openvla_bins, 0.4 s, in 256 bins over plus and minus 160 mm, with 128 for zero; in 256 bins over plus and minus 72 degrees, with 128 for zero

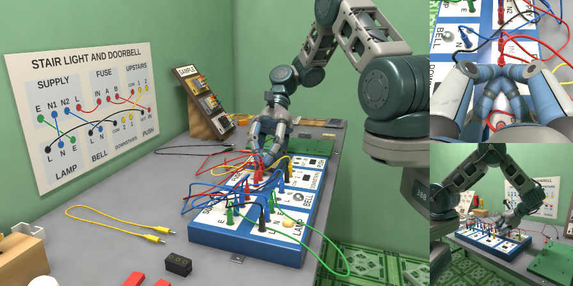R 126 44 814, -28 86 -43, -43 29 86, 2, tips 0 -12 158, 13 0 159, 0 9 157, -9 0 157. Base. Camera 396, -5 -94 -33

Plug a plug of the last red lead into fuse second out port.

129 132 131 128 128 128 0 128 126 130 131 128 131 128 131 131 124 128 131 128 128 128
